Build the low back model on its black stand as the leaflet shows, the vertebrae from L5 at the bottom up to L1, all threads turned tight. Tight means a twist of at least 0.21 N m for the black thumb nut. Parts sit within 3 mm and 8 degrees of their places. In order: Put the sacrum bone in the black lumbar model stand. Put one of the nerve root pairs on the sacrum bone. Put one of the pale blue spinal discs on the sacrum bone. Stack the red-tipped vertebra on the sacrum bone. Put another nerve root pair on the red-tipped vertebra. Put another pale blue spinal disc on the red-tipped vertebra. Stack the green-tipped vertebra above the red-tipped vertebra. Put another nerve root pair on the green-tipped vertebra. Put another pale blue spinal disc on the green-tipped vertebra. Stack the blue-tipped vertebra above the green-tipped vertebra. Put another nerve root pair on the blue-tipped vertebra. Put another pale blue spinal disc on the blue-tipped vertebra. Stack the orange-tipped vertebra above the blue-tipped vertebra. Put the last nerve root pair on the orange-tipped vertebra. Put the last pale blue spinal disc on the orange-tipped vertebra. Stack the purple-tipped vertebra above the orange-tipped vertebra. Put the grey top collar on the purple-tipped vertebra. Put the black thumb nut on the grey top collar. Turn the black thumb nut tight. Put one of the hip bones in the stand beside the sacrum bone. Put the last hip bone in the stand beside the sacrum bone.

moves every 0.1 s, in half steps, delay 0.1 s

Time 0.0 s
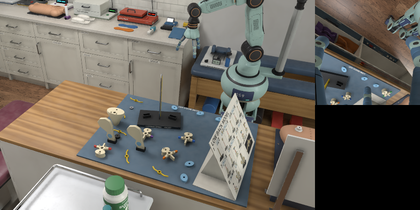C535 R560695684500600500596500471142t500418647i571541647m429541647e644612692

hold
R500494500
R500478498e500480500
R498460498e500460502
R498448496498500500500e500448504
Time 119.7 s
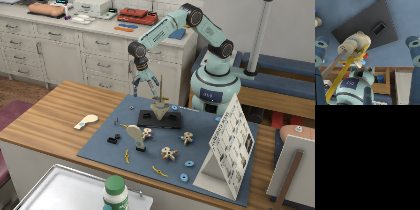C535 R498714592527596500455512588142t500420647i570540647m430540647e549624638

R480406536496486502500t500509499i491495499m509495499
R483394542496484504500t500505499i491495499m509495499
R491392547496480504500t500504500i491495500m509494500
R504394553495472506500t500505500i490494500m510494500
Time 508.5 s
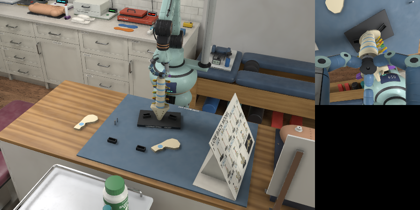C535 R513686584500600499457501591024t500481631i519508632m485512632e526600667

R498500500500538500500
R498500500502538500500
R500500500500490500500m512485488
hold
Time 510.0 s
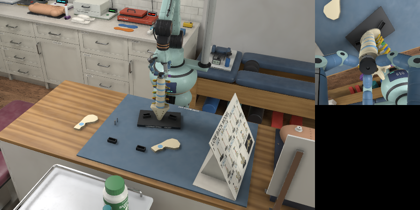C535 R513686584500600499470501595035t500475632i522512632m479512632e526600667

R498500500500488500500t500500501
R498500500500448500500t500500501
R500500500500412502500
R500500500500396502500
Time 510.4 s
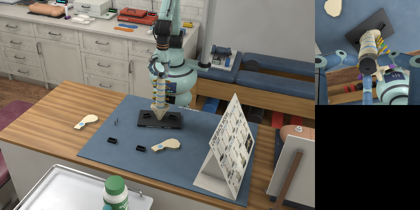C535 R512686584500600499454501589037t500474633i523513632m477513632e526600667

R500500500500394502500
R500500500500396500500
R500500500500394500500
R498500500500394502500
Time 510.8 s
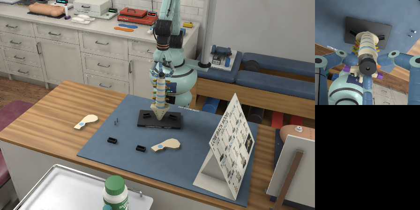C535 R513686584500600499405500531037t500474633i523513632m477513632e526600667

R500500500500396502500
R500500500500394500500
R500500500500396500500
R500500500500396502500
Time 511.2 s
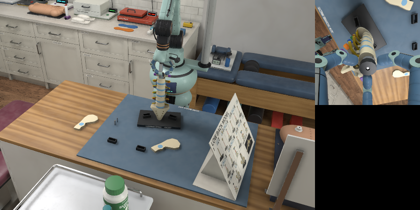C535 R512686584500600499411500454037t500474633i523513632m477513632e526600667

R500500500500394502500
R500500500500394500500
R500500500500394500500
R500500500500394502500
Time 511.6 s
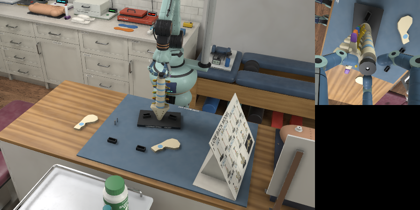C535 R512686584500600499470499405037t500474633i523513632m477513632e526600667

R500500500500396502500
R500500500500396502500
R500500500500396502500
R500500500500396500500
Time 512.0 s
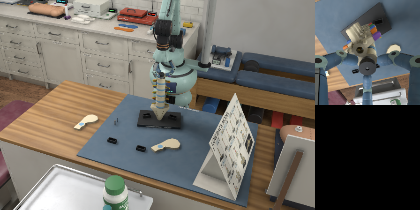C535 R512686584500600499547499411037t500474633i523513632m477513632e526600667

R500500500500396500500
R500500500500394502500
R500500500500394502500
R500500500500394502500
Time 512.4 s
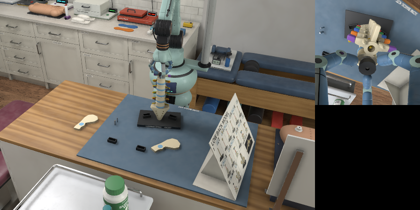C535 R512686584500600499595500470037t500474633i523513632m477513632e526600667

R500500500500396502500
R500500502500396500500
R500500500500396500500
R500500500498394502500
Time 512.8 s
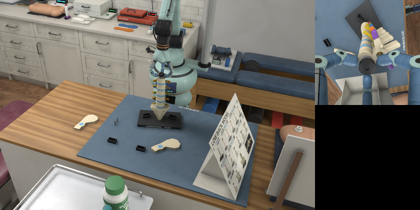C535 R512686584500600499589500546037t500474633i523513632m477513632e526600667

R500500500498408502500
R500500500500446500500
R500500500500484500500
hold
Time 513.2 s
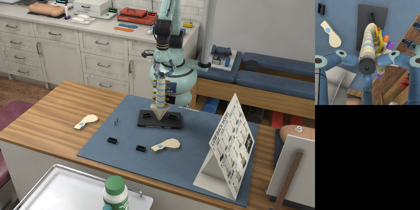C535 R512686584500600499544501590037t500474633i523513632m477513632e526600667

Rt500508500i493496500m507496500
Rt500502499i498499499m502499499
Rt500501500i499500500m501500500
Rt500498500i496498500m504498500
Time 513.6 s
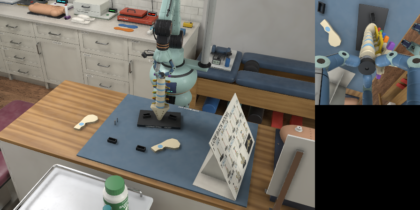C535 R512686584500600499544501590029t500478633i520511632m480511632e526600667

Ri497498501m503498501
Rt500499500i496498500m504498500
Rt500501499i499499499m501499499
Rt500507497i492495495m508495495
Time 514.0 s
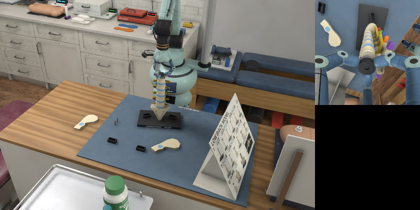C535 R512686584500600499544501590028t500476633i518510633m482510633e526600668

Rt500512494i486492490m514492490
Rt500512493i483490487m517490487
Ri484491488
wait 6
R498498498500546500500
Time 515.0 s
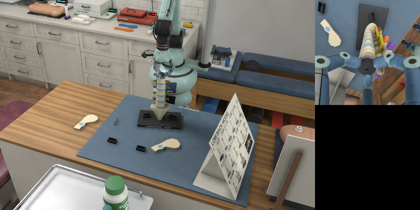C535 R512686584500600499544501590023t500480631i516510632m483510632e526600668

R500498498502590500500
R498498500502608498500
R498498500500606498500i482495488m512486489
R500498502500580500500
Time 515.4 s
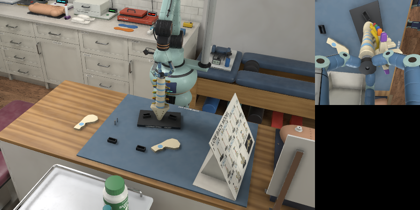C535 R513686584500600499583500555024t500479631i519505632m487514631e526600667

R500496500500552500500t500510494i480501488m509481488
R500496498502540500500i480504489m508479489
R500496498502538500500m508478488
R500496498500538500500i479505489m508477488
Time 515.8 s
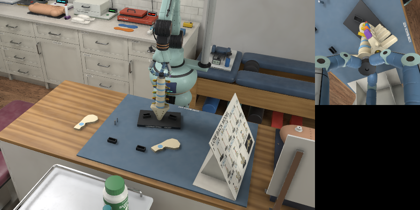C535 R512686584500600499599500513023t500480631i518501631m489517631e526600667

R500496498500538500500
R500498498500538500500i479507488m507476487
R500500500500490500500m506475487
Ri479509489
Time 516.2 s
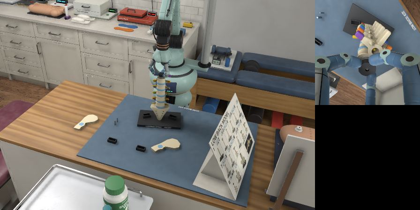C535 R512686584500600498599500486022t500481631i517501631m488516631e526600668

hold
hold
hold
R500500498500500500500
hold
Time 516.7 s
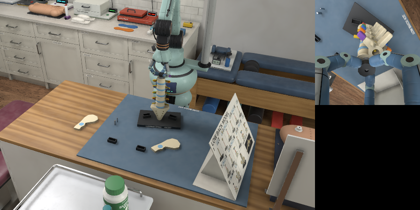C535 R512686585500600498600500497022t500481631i516503631m485514631e526599668

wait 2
R500500498t500507496i485504492m509483490
Rt500502499i495501498m504495498
Rt500499500i501501500m499500500
Rt500497500i502502500m497501500
Rt500495500i503504500m495501500
Rt500491501i508509500m492501500
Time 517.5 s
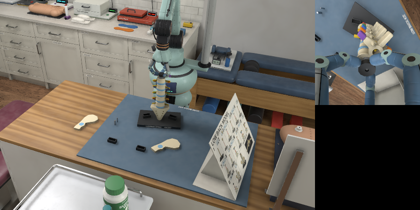C535 R512686585500600498600500497027t500478631i519503631m483516632e526599668

Rt500495502i509510501m493499501
Ri505508501
Ri500504501
Rm500499500
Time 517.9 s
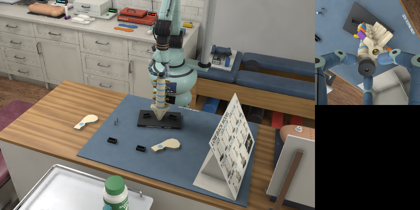C535 R512686584500600498600500497041t500472633i526513632m476515633e526599668

Rm500499500
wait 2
R502476498500502500500
R509452495502502504500
R529444491506498515500
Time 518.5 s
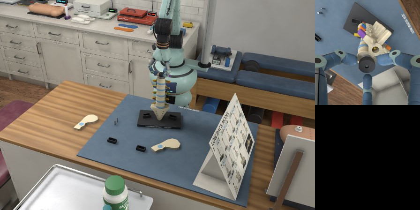C535 R513683584500600498600500496040t500472633i524514632m476514633e526599668

R548452481511496525500t500495500i505503502m495503502
R551494457510496537500t500491508i512507513m488507513
R541538436507496547500t500475513i523513513m477513513
R524570426503494547500t500475511i519512509m480511509
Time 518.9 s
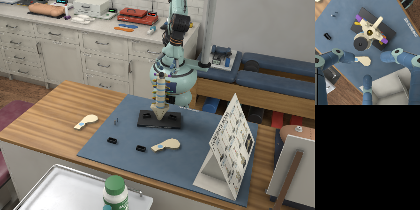C535 R521677578478597504598522500058t500465638i533519641m467519641e532601663

R510584427500494540500i514508503m486508503
R503588432496492534500
R501592436493488529500t500498500
R505594438493486525500t500498500i501501500
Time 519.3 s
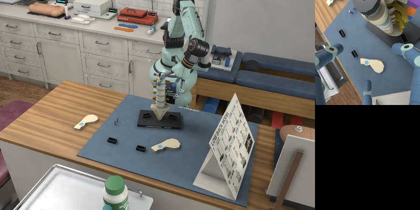C535 R522694562451587503587549504099t500443646i550529646m450529647e540614645

R510598441493484525500
R516598445493482523500
R520600448492480521500
R523602452492478519500
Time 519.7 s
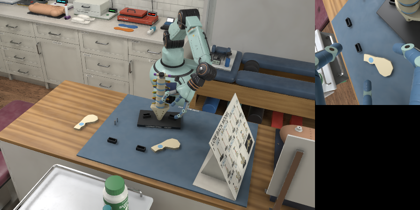C535 R525715550436577493576564512101t500442647i550529646m450529647e547628633

R527600457494478517500
R530600463494476515500
R529594469493478511500
R526576479495482508500
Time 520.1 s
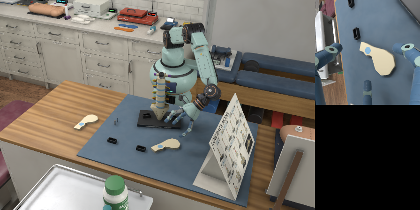C535 R531735540430568479565573520101t500442647i551529646m450529647e554643624

R520556486497486506500
R511528493
hold
R500502502500498500500
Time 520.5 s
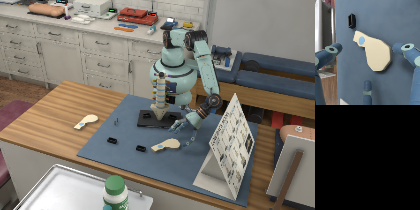C535 R534745537429565472560576524101t500442647i550529646m450529647e557652621

hold
R500500500
R498502500
R488512497
R480522496500498500500
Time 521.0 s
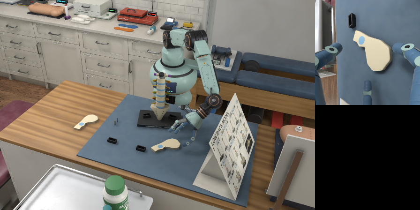C535 R534745537429565472560576524101t500442647i550529646m450529647e557652621

R476526495
R477524493498498500500
R479522492
R483518494
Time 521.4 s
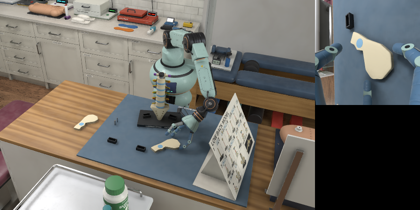C535 R529750536430565471560576525101t500442647i550529646m450529647e555654619

R490510497
hold
hold
R496504498t500513500i489495500m511495500
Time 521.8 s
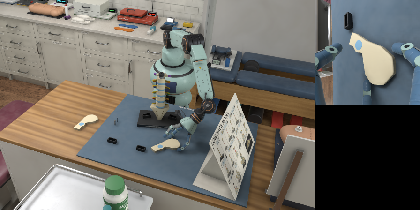C535 R528752536430565470560576525100t500442647i550528646m449528647e554656619

Ri488495500
Ri488495500m511495500
Ri500501500m499501500
Rt500504498i500501500
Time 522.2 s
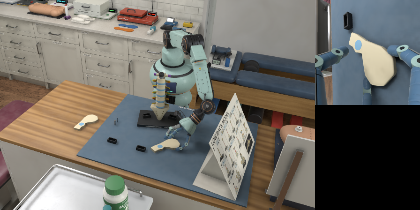C535 R527753535430565470560576525081t500454647i543524646m456525647e554656619

Rt500504499i493496499m508496499
Rt500510498i483491497m518491497
Rt500516497i474486494m527485494
Rt500515497i472486493m527486493
Rt500508498i475490494m525490494
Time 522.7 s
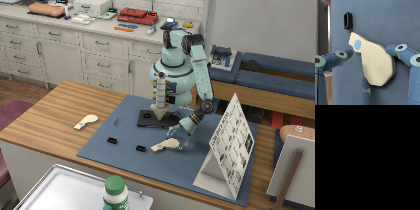C535 R527753535430565470560576525069t500465644i542519646m458520646e554656619

Rt500487502i497503499m504502499
Ri496505499m505504499
Ri495506499m507504499
Ri493504498m508503498
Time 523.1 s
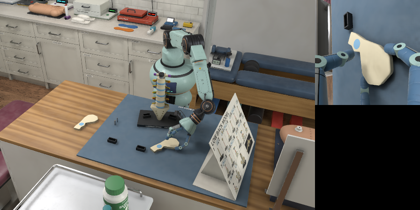C535 R527753535430565470560576525072t500462645i543518646m457518646e554656619

Ri491503498m510503498
Rt500499500i489502498m511503498
Ri488501499m512501499
Ri487499499m513499499
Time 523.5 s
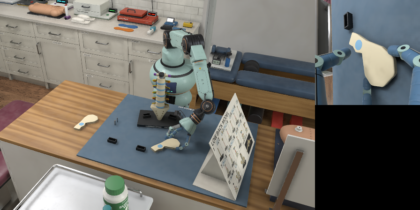C535 R527753535430565470560576525078t500458645i543524645m458524645e554656619

Ri486498499m514498498
R500494500i485497498m515497498
R500484500i484496498m516496498
R500476500i483495498m517495498
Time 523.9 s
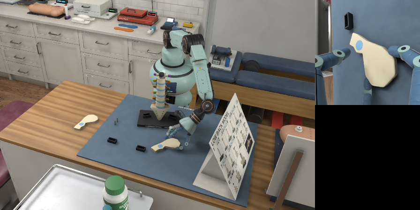C535 R527752535430565470560576525078t500458645i543525645m458525645e554656619

R500476502i482494498m518495498
R500470502i481494497m519494497
R500460500i480494497m520494497
R481454504502508498500i479494497m520494496
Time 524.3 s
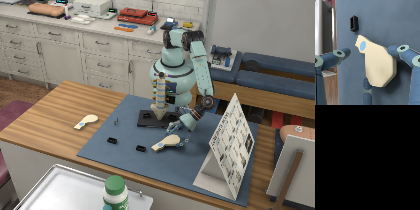C535 R527745535430565470560576524077t500458645i542524645m458524645e553652620

R446452514505522494500i478494496m521494496
R415456525507534489500i477494496m522494496
R396462535510542485500i476494495m523494495
R389468542512548479500i475494495m524494495
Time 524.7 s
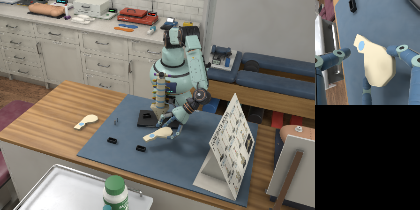C535 R514736540430570486568571515076t500457645i542522645m458522645e547646621

R390468548515550473500i475494495m526494495
R393464557514552465500i474494494m527494494
R397456561511552457500i473494494m528494494
R406450566508552445500i472494494
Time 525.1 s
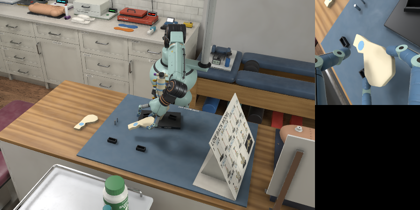C535 R491729552448584517584554492076t500457645i542522645m458522645e531644621

R422450568502548430500i472494493m529494493
R447456567492544423500i471494493m530494493
R469462561481540419500i470494493m531493492
R492474553470540424500i469494492m532493492
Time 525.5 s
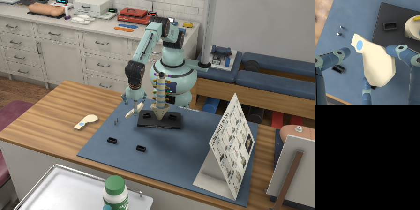C535 R478720566503597523592506461075t500457645i541521645m458522645e508638629

R507480549463548432500m533493491
R513490552462560442500i468495492m534494491
R512500556465570454500i467495491m534494490
R505510565472578465500m535494490
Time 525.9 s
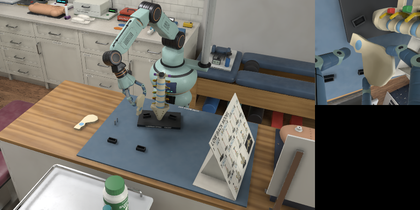C535 R481716576549586486562454436075t500457645i541521645m458521645e496624645

R494516574481582474500i466495490m536494489
R492520574490574483500i465495490m537494489
R503524563497556490500
R518526540503534494500i464495489m538494488
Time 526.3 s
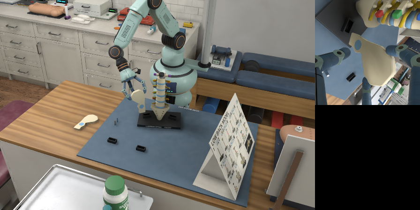C535 R480719590543573447512438423075t500457645i541521645m458521645e496611663

R530524517502516498500i463495489m539494488
R530516503i462496488
R516506500m540494487
Ri461496487m541494486
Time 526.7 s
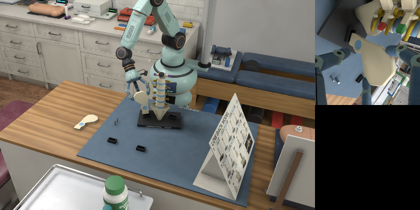C535 R486724594538573443502438421075t500457645i541521645m458521645e499608665

Ri460496487
Rm542493486
Ri459496486m543493485
R502500498502498498500
R505502494504498498500i458495485m544493484
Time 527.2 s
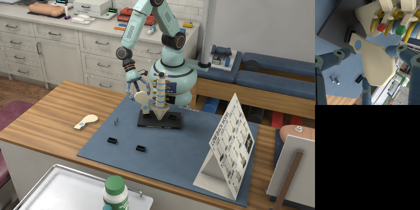C535 R486724594538573444502439421075t500457645i541521645m458521645e499608665

R507502493506498501500m545494484
R507502493504498500500i457496485
R504502496502498498500
R502504500i456496484m545494484
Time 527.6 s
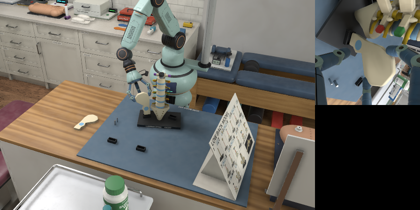C535 R487724592540575447503441419075t500457645i541522645m458522645e499608664

R500506500
R500506500i455495484m545495484
R500504500m546495484
R500504500
